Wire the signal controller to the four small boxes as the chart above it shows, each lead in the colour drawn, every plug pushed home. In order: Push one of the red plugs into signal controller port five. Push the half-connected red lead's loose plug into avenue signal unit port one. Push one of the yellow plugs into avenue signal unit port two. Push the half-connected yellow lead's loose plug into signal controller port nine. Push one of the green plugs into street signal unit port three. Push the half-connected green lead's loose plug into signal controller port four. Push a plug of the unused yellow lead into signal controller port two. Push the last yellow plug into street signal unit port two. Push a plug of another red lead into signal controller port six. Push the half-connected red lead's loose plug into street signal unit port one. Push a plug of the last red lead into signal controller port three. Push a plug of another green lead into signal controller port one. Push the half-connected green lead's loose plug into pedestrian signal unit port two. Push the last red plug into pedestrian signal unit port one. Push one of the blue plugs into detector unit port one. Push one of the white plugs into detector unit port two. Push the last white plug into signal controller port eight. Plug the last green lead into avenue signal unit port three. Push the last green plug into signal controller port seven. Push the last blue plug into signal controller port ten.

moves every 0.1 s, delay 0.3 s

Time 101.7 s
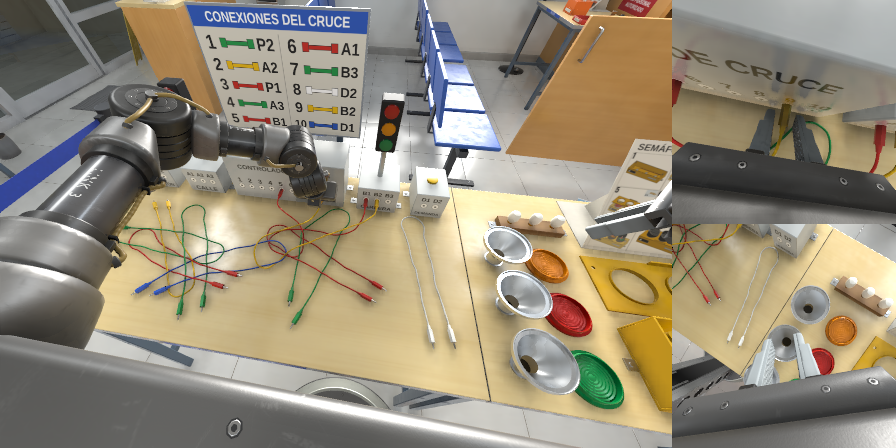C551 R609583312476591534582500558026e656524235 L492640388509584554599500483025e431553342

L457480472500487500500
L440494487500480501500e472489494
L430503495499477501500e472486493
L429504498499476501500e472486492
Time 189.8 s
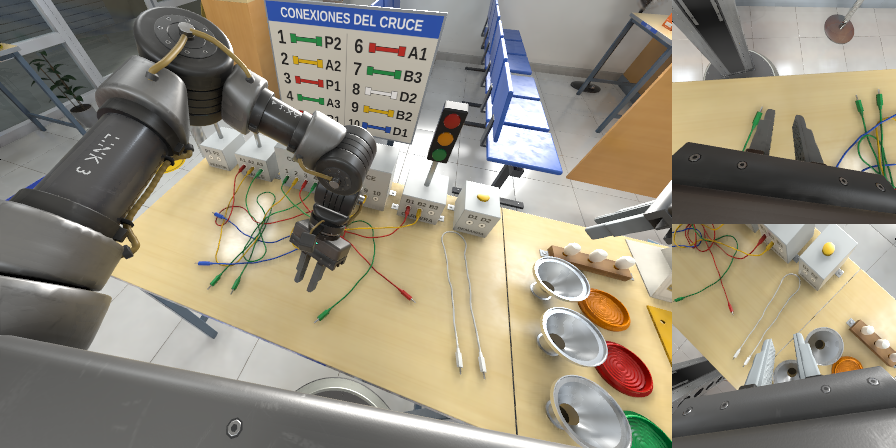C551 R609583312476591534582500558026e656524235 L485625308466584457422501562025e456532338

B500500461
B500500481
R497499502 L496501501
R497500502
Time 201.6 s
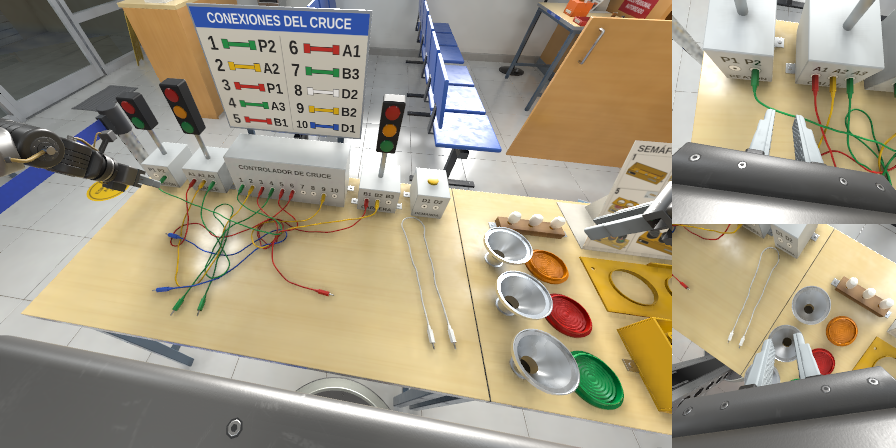C551 R609583312476591534582500558026e656524235 L371629391521583552592501461025e356549296

L561504463499523499500
L562504464500523500500
L561504464499523500500
L561503463499523499500
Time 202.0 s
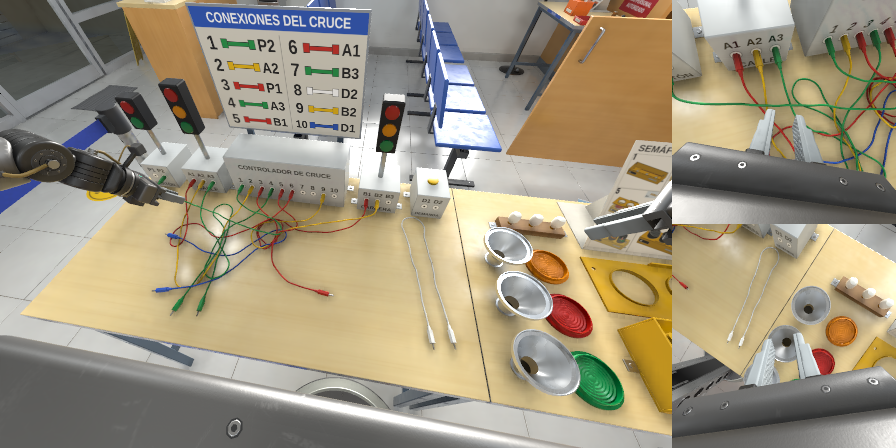C551 R609583312476591534582500558026e656524235 L396630376536583542576500435025e353548291

L560503463499522499500
L559503463500522500500e511497517
L560503463500522500500e513495522
L559503464499522500500e516494527
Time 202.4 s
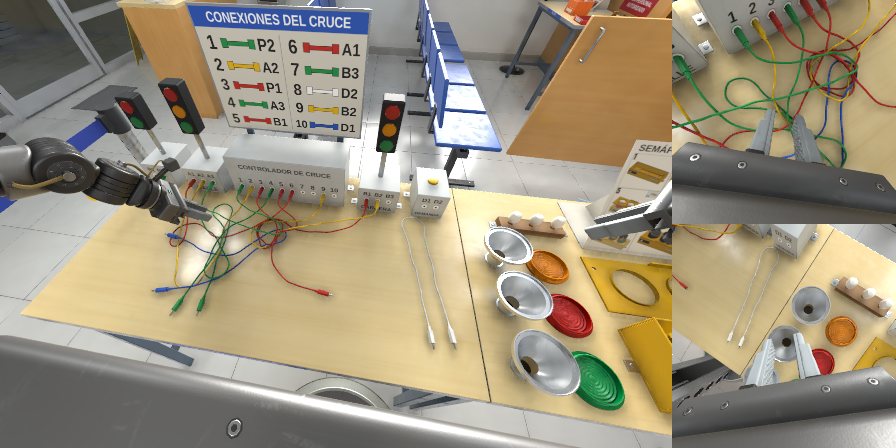C551 R609583312476591534582500558026e656524235 L420631361547584529553501415025e354549293

L559504462499522500500
L559503463499523499500
L559503463499523499500
L558502463500522500500e537497540
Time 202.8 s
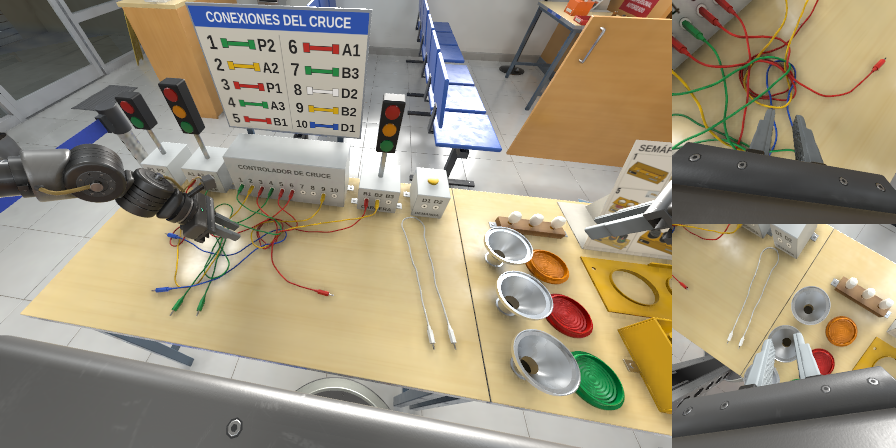C551 R609583312476591535582500558026e656524235 L443633346552584514525501403025e361547303

L557503463500522500500
L556503464500521500500
L549509468500519500500
L539516474500515500500
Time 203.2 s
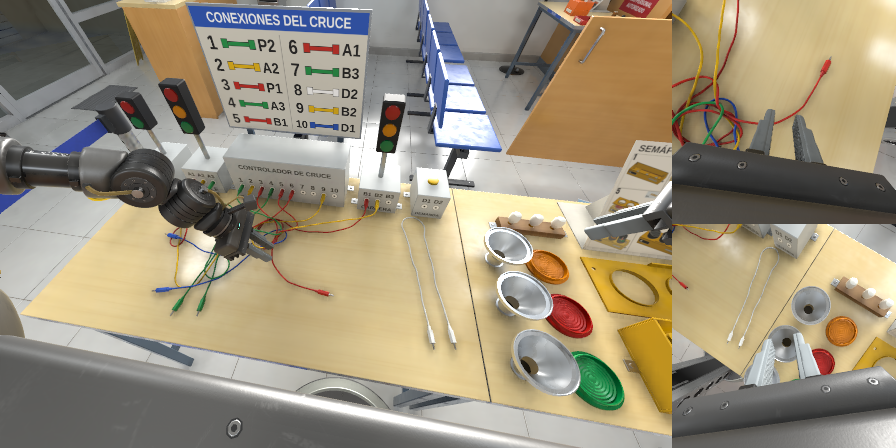C551 R609583312476591534582500558026e656524235 L467634330554584497493500400025e375546319

L524520484499509499500
L510519494499504499500
L500512499
L498505500
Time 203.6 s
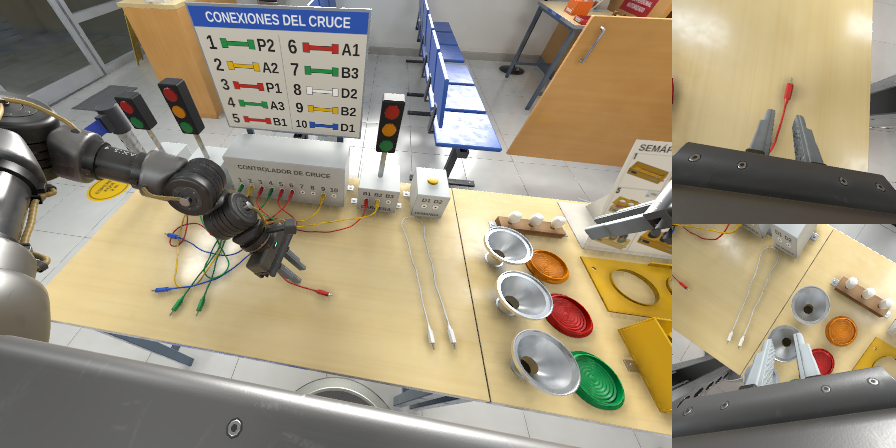C551 R608583312476591534582500558026e655524235 L483640319552584485472500404025e391551330

hold
hold
hold
L509504498e512501506
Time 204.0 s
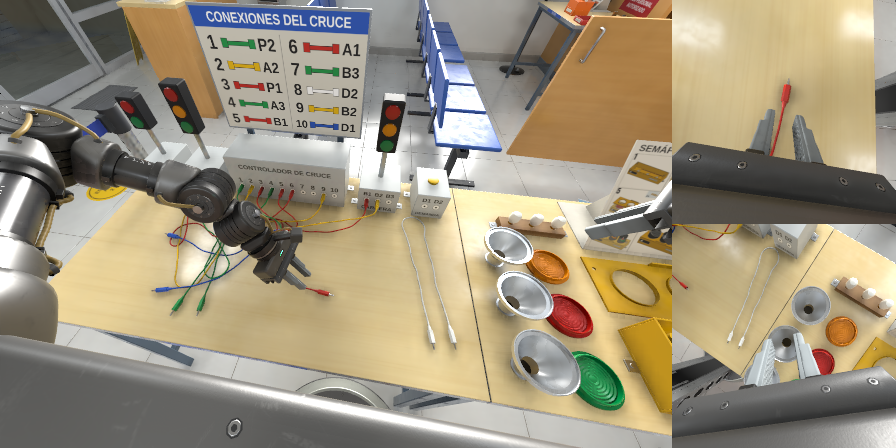C551 R609583312476591534582500558026e656524235 L483643319552584484471500404025e392554331

L517508495
L524515493
L524519493
L516519496
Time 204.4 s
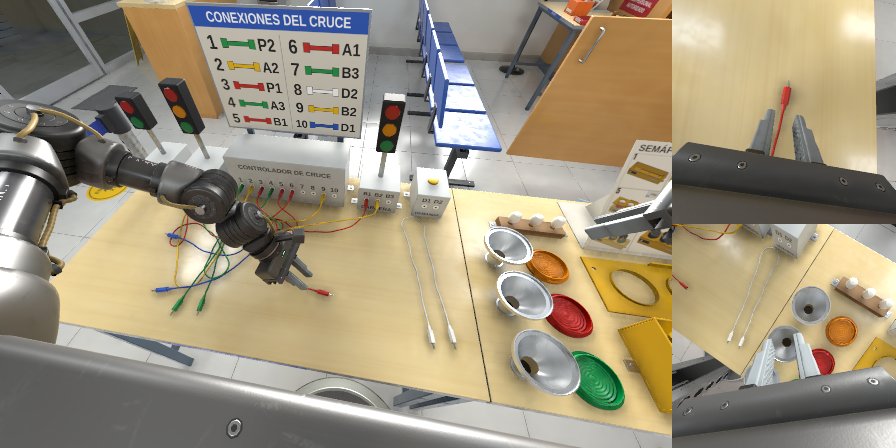C551 R609583312476591535582500558026e656524235 L487644318552584484471500404025e396555333

L506515498501500500500
L500509499
hold
L500501500
